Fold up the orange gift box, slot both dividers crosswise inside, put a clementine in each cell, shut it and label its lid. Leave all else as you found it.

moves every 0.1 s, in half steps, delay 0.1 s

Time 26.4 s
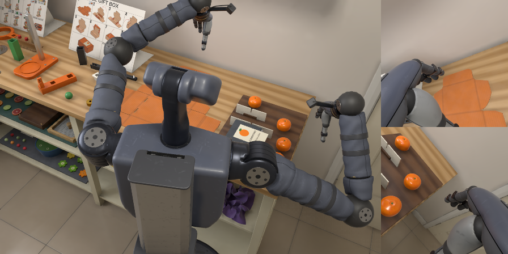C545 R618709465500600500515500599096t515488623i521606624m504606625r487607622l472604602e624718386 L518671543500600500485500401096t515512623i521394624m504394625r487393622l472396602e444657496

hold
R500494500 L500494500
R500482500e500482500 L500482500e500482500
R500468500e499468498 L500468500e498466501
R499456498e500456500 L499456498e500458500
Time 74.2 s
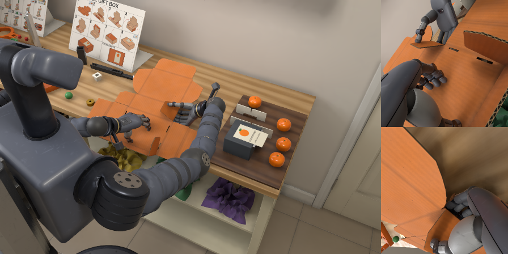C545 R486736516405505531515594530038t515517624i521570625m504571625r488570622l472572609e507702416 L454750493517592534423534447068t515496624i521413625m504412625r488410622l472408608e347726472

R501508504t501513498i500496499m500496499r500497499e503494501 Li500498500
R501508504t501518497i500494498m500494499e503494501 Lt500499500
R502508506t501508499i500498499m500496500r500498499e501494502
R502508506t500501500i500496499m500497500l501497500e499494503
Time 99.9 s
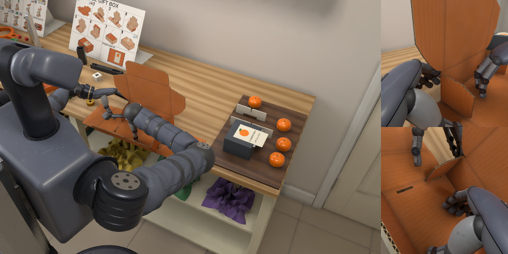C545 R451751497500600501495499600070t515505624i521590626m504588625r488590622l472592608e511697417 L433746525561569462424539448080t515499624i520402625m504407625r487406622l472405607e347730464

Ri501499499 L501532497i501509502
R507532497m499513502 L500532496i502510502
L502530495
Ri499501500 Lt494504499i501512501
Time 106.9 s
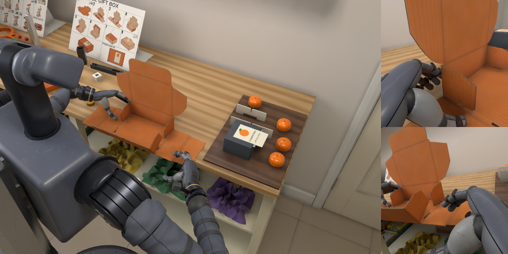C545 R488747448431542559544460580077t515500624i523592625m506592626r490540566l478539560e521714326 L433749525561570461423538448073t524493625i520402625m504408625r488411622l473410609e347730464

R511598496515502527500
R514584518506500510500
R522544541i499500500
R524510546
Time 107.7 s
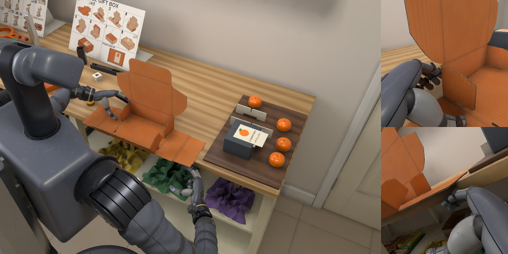C545 R494768452425519563554461575075t515502624i523592625m506592626r490540566l478539560e512728340 L433749525561570461423538448073t524493625i520402625m504408625r488411622l473410609e347730464

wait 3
R500500500
hold
hold
R503470503507498497500
R504442505516496492500e507492491
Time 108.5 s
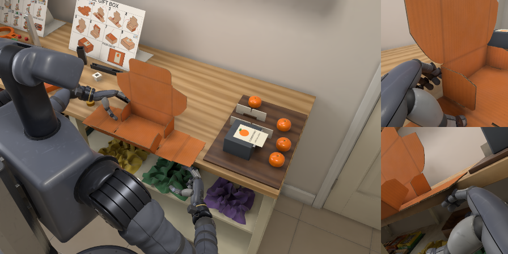C545 R494767452425519563553461575075t515502624i523592625m506592626r490540566l478539560e512728339 L433749525561570461423538448073t525493625i520402625m504408625r488411622l473410609e347730464

R501432508520494490500e509492495
R496432512522494489500
R490434519524494489500i501500500
R480440525525494488500
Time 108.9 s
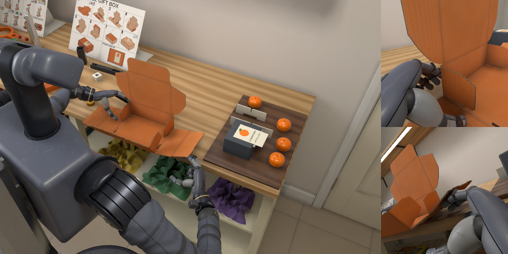C545 R494752454424515563547446570075t515502624i523590625m506592626r490540566l478539560e514726338 L433749525561569462424538448073t525493625i520402625m504408625r488411622l473410609e347731464

R470446529526494490500i501502500
R465452533522494491500
R458458536520494490500i501503500
R452464536518494491500
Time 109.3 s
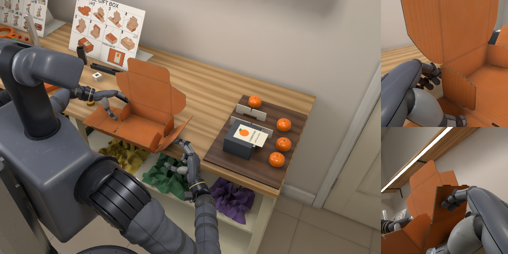C545 R487740461422510562539430560075t515502624i523591625m506592626r490540566l478539560e514728344 L433749525561569462424538448073t525493625i520402625m504408625r488411622l473410609e347731464

R446472532515496494500
R439480526510496498500
R436486523507498502500
R441490525503498503500
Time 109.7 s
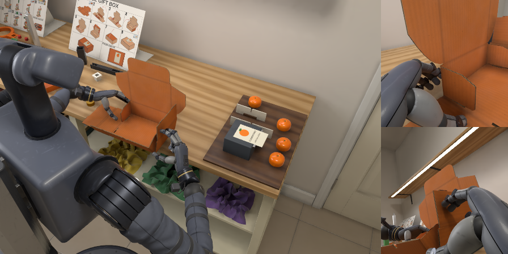C545 R475734467420506560534423554076t515502624i524593625m506592626r490540566l478539560e510731351 L433749525561569462424538448073t525493625i520402625m504408625r488411622l473410609e347731464

R461498532495500504500
R483504539487500505500i500499500 L500518496
R495510543479500508500t499501500
R500512545470502512500m499499500
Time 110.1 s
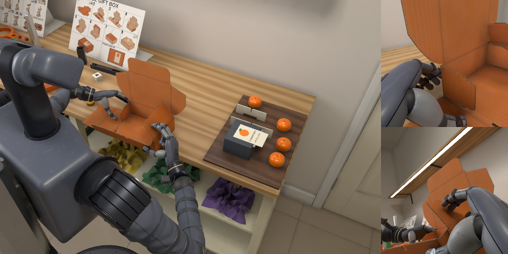C545 R468734474420506559537427558077t516501624i524593625m507593625r490540566l478539560e506734356 L433749525561570462423538448073t525493625i520402625m504408625r488411622l473410609e347730464

R503514540456504515500m499498500
R505514528450504515500t499502500
R504510516465504509500t499503500m498497500
Rt499504501
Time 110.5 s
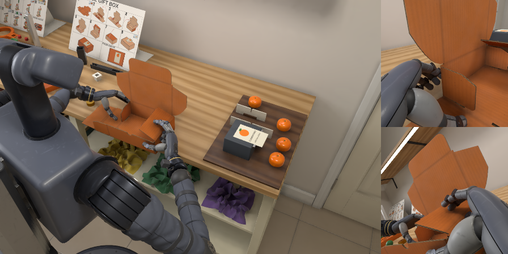C545 R468736480420515558545451575078t515499624i524592625m508593625r490540566l478539560e510732359 L433749525561570462423538448073t525494625i520402625m504408625r488411622l473410609e347730464

hold
Rt499505501m498498500
hold
Rm498498500
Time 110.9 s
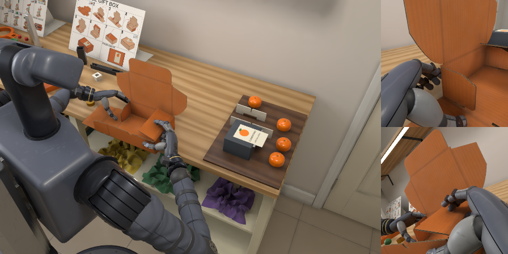C545 R468736481420516558546454576077t515501625i524592625m507592625r490540566l478539560e511731359 L433749525561570462424538448073t525494625i520402625m504408625r488411622l473410609e347730464

Rt499505500e516490507
Rm498498500e523484510
Re521484509
Re519484510
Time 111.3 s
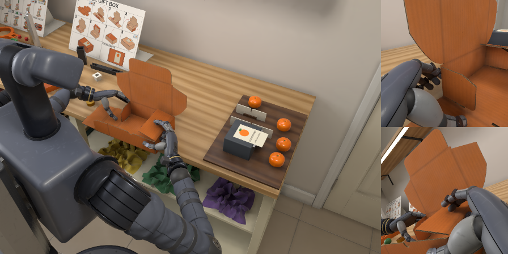C545 R468736481420516558546454576075t515502624i524592625m506592625r490540566l478539560e514729360 L433749525561570462423538448073t525494625i520402625m504408625r488411622l473410609e347731464

Rt500503500e519484510
hold
hold
hold
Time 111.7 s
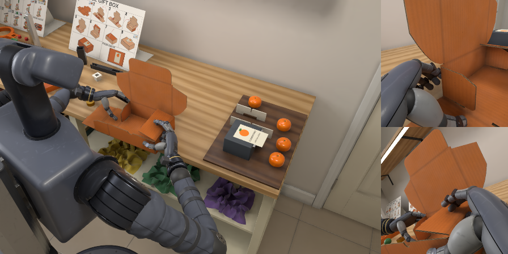C545 R468736481420516558546454576075t515502624i524592625m506592625r490540566l478539560e517726361 L433749525561570462423538448073t525494625i520402625m504408625r488411622l473410609e347730464

R502508506483504483500
R498512507466506468500
R498514507461506461500
R500514506464506458500
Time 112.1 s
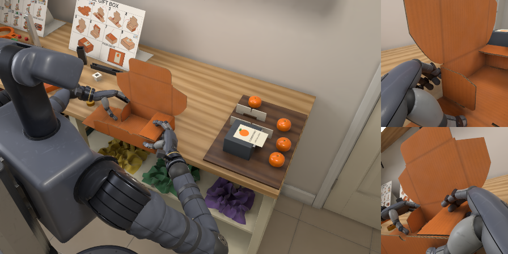C545 R467738481426537556541459582073t516503624i524592625m506591625r490540566l478539560e518725360 L433749525561570462423538448073t525494625i520402625m504408625r488411622l473410609e347730464

R501512504466508457500t498501500
R501512504466508457500m499500501
R504514505467510455500
R504514505471510458500
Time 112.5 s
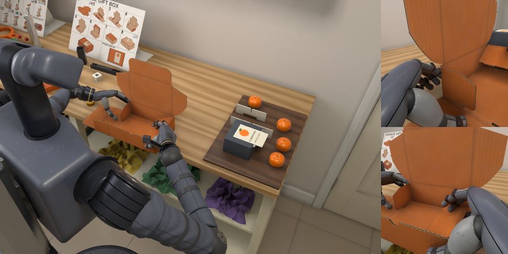C545 R468741481447571546534468588073t515503624i524592625m507591625r490540566l478539560e518726363 L433749525561570462424538448073t525493625i520402625m504408625r488411622l473410609e347730464

R505510502479506474500t499500500m498500500
hold
R505506502m498500500
hold
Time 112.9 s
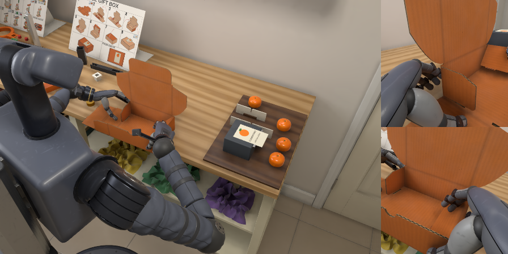C545 R468742481460583539532473591074t515503624i524592625m507591625r490540566l478539560e517725370 L433749525561569461424538448073t525493625i520402625m504408625r488411622l473410609e347730464

R505504502497500497500t500502500i500499500m499499500
R501500497481494484500t500506500i499496500m499497500r500500499l501500499
R498494490468486472500t501512501i499494501m500494500r500500497l501500497
R502494489472476472500t501519499i499490500m499489499
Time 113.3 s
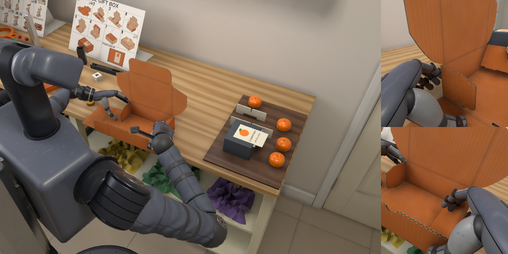C545 R468742480467589530527478594070t515506624i524590625m507592625r490540566l479539559e518723373 L433749525561570462423538448073t525494625i520402625m504408625r488411622l473410609e347730464

R507498491481466478500i500492500m499488499r500500497l501500497
R510500492486464480500i500494499m499490499r500500497
R510498494488464481500t499506499i500496500m499491500l500500498
R510500494488464481500t498500500i500499500m499494500r500501500l501500500e528450523
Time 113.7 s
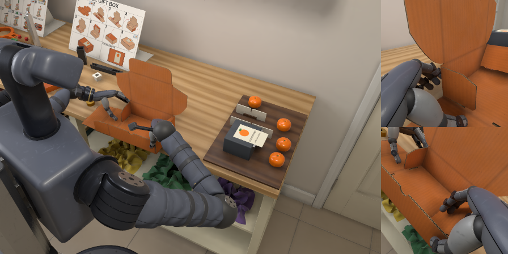C545 R469741477479597511499489599048t517520624i523580625m507585625r490540562l479539556e525713382 L433749525561569462424538448073t525494625i520402625m504408625r488411622l473410609e348731464

R511500496489464483500t498494500i500502500m499497500r500500502l500500502e523454525
R513502506492470486500t498490500i501504500m499499500r500500504l500500504e512466525
R514502518496474489500t499495500i501501500m499495500r500501503
R516504526498476490500i500499500m499495500r500500502
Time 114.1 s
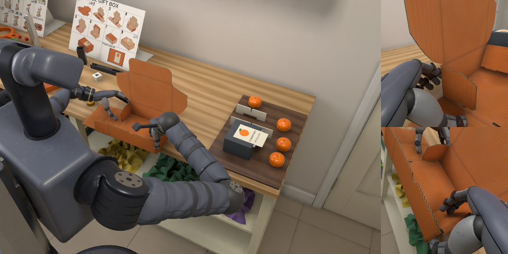C545 R471741476490599500474497596055t515513624i524582625m507584625r490540564l479539558e530704387 L433749525561569462424538448073t525494625i520402625m504408625r488411622l473410609e347731464

R515504528498478490500t500504500i500496500m499500500
R513504523500478494500t500508500m499497500
R512506519500476496500i500498500r500500498l500500498
R512506519501476497500
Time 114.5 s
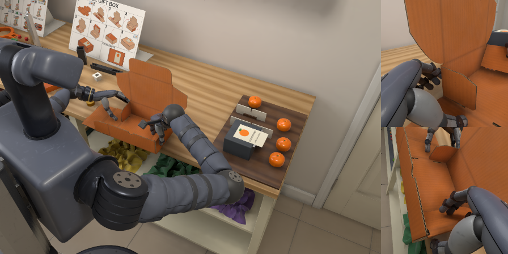C545 R474741481496600498456500590047t515518624i524578625m507582625r490540566l479539559e530699393 L433749525561569462424538448073t526494625i520402625m504408625r488411622l473410609e347731464

R510506520501476497500l500500498
R509506518501476497500r500501499
R509504518501476497500
R508504514499476498500
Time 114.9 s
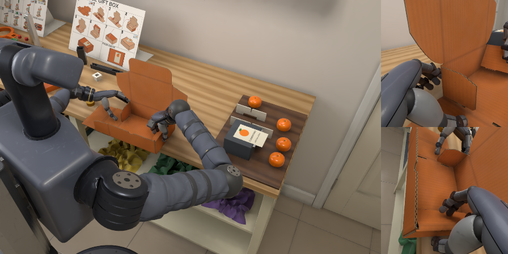C545 R476742484499600499440501580044t515521624i524578625m507581625r491541563l479539557e529697396 L433749525561569462424538448073t526494625i520402625m504408625r488411622l473410609e347731464

R508504510497476497500
R508504510499476496500
R506504510499476496500
R507504508497476497500
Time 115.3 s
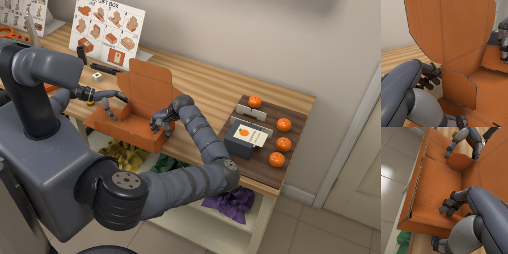C545 R477742487502600498425503567044t515521624i524578625m507581625r491541563l479539557e527696400 L433749525561569462424538448073t526494625i520402625m504408625r488411622l473410609e347731464

R507506508497476497500r499500499
R507506508499476496500
R507504508499478496500
R507504506499488496500t500505499i500495499m500495499
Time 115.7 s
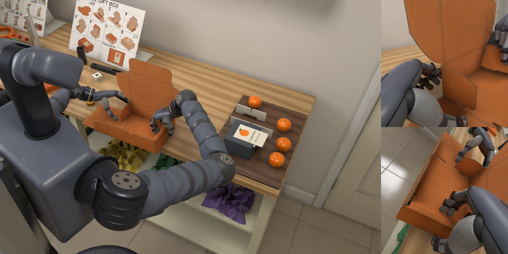C545 R479743488505600497414506551044t515521624i524578625m506581625r490541562l479539557e524695405 L433749525561569462424538448073t526494625i520402625m504408625r488411622l473410609e347731464

R503504503499496496500
R503504501i499495500
Rt500502500i499496500m500496500
R503504501499502498500i499496500
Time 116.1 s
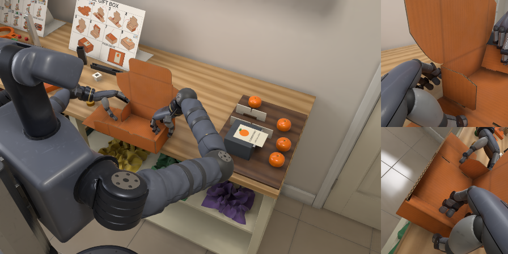C545 R479743488506600496412507548037t515525623i524577625m507578625r490541562l479539557e523694407 L433749525561569462424538448073t526494625i520402625m504408625r488411622l473410609e347731464

Rt500502500i500495500m500496500
Ri500495500m500496499
R504504500497500499500t500502500
Rt500502500i499495499m500496499
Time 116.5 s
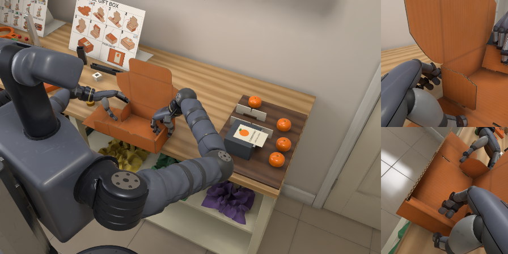C545 R479744488507600496413508548033t516527623i524574625m507575625r490541562l479539557e523694407 L433749525561569462424538448073t526494625i520402625m504408625r488411622l473410609e347731464

R503502501499502498500t500502500
R503502501m500496500
R504504500499500498500t500501500i500496500
Rt500501500i500496500
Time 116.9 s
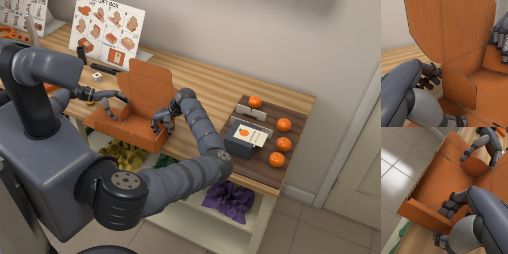C545 R479744488508600495413509548029t516529623i524573625m507574625r490541562l479539557e523694407 L433749525561569462424538448073t526494625i520402625m504408625r488411622l473410609e347731464

R503502501499502498500t500502500i500496500m500497500
Ri499496500m500496500
Rt500502499i499495499
Rt500502500m499496499
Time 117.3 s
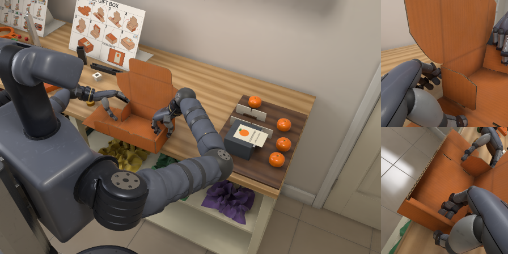C545 R479744488509599495413510548025t516531623i524571626m507572625r490541562l479539557e523694407 L433749525561569462424538448073t526494625i520402625m504408625r488411622l473410609e347731464

Ri500495499r500500501
hold
R506502500505500507500
R507500497512500521500m500497499
R511500496517502532500t500501499i499496499m500496499
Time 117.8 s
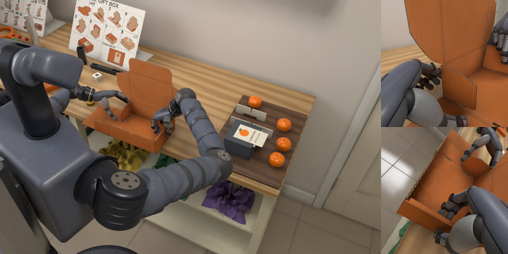C545 R479744488507600496413508548022t516533623i524569625m506570625r490541563l479539557e523694407 L433749525561569461424538448073t526494625i520402625m504408625r488411622l473410609e347731464

R511498496517502534500t500502499i499495499e511534457
R509498496517500534500t500503499m500496499r500500499e506534459
R509500496520500535500t500503499i500495499m500496499e500540461
R509502496520502535500t500504499i500495499m500496499l500500499
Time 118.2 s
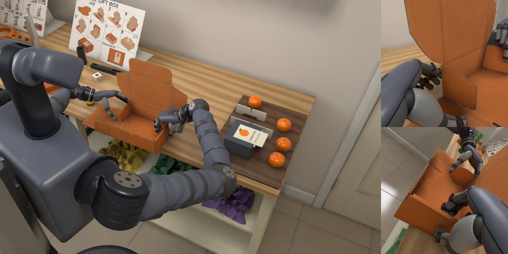C545 R480744488483598509414480547019t516534622i523568625m506569625r490541563l479539557e525702398 L433749525561569462424538448073t526494625i520402625m504408625r488411622l473410609e348730464

R509500496517502534500t500505499i500494499m500495499
R510500498517500534500t500505499r500500499
R510500498518500536500t500506498i499492498m500494498
R507500497518502536500t500507498i499491498m500493498l501501499
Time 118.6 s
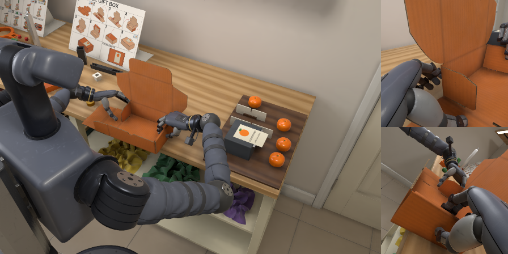C545 R480743488459588522423453542016t516536622i524567625m506568625r490541562l478539556e522711391 L433749525561569461424538448073t526494625i520402625m504408625r488411622l473410609e347731464

R507500497520502535500t501508498m500492497r500501499
R508500499515502528500t501509498i498491498
Rt501511496i498490497m499491496l500500499
R503498501501500504500t501512496i498489497m499490496r500500499
